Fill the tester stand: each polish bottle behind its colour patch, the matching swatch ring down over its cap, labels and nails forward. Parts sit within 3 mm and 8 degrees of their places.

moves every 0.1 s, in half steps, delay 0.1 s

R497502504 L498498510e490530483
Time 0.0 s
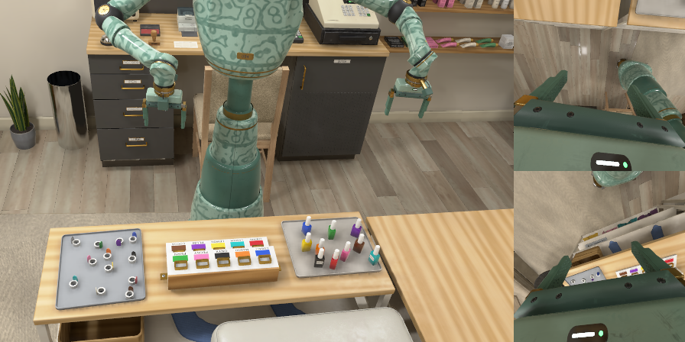C539 R446750613499600500600501502110e389682665 L649732631498600501400498500110e639665704

L503496507499498498500e488536484
R496504502 L493494503e490528483
L483490497498500501500e492520477
L475486490496500502500e493518470
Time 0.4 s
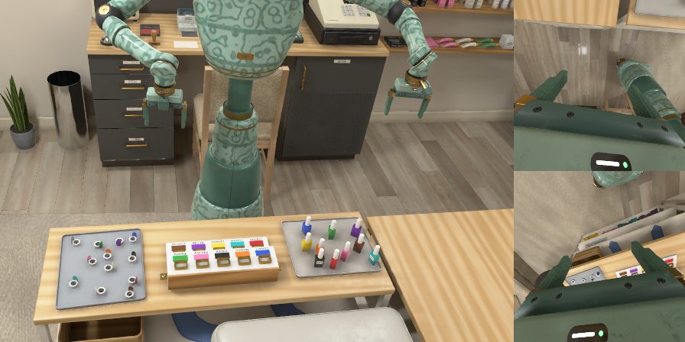C539 R446750613499600500600501502110e389682665 L649732630498600501400498500110e639666704

L465480481495500504500e492516468
L455474475495500504500e491516462
L446468470494500505500e491518458
L440464466494502507500e490518456
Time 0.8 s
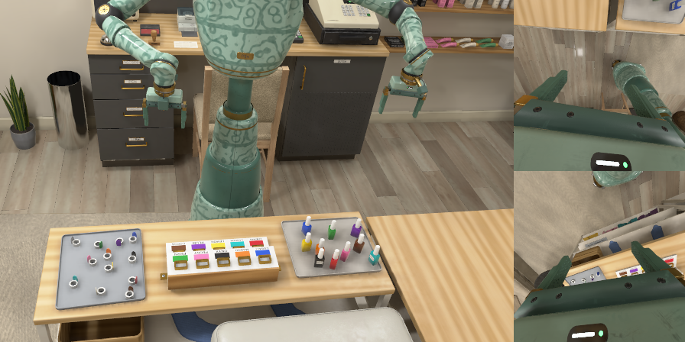C539 R446750613499600500600501502110e389682665 L641728624495600499400495500110e639664701

L433458465494504507500e490514454
L431450466496504506500e489508452
L428446469496502506500e490502450
L426442473496502506500e491498453
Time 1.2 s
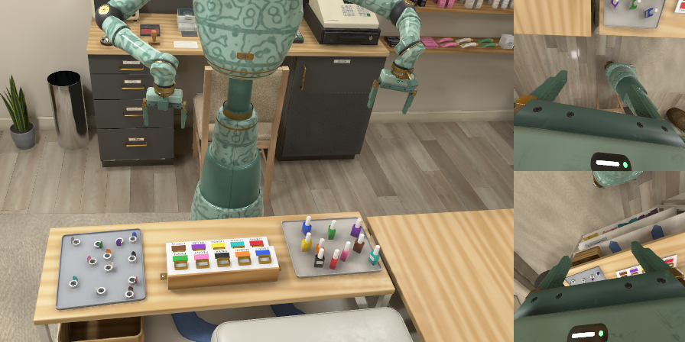C539 R445750613499600500600501502110e389682665 L627718616490599496401490503110e639663694

L429440480497502504500e492490455
L431438486499502503500e493486461
L435438493e494478463
L438438500500502500500e495472465
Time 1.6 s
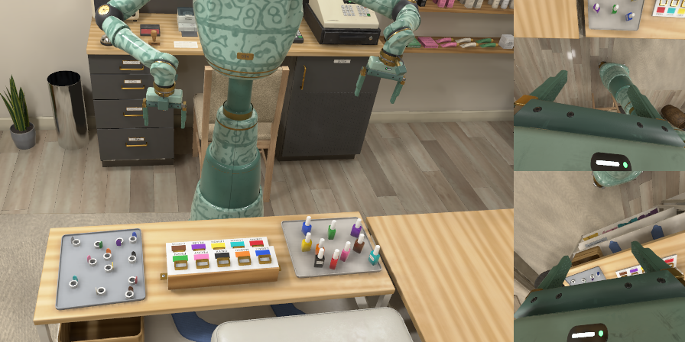C539 R445750613499600500600501502110e389682665 L613706612488599495401488504110e638659687

L443440507501502497500e497472475
L450444512503500496500e497472479
L457448518503498496500e500464485
L464452521503498496500e500466491
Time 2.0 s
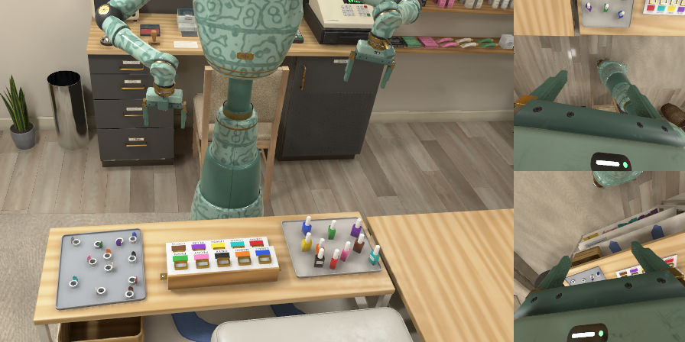C539 R445750613499600500600501502110e389682665 L602694614491599497401491505110e637652681

L469458523502498495500e500474496
L473462523504498494500e501472497
L476468524504496494500e503474501
Re527508472 L481472525502496495500e503478507
